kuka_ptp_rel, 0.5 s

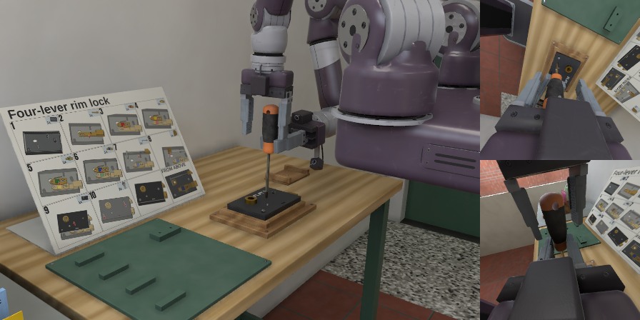R joints 8 64 18 114 -86 -84 -18, 359 -6 177, 17 98 -11, 99 -17 3, 28. L joints -30 13 36 101 -2 30 133, 363 18 209, 2 1 -100, 98 19 2, 70. Torso joints 840. Base. Camera -158 789 424, 58 -76 -29, -79 -61 1

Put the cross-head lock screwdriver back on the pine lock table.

R: PTP_REL {A1 19.45, A2 -0.82, A3 -0.88, A4 -1.65, A5 -18.23, A6 5.22, A7 3.21}
R: GRIP(0.0)
L: PTP_REL {A1 0.10, A2 -0.02, A3 0.00, A4 0.02, A5 0.04, A6 -0.02, A7 -0.13}
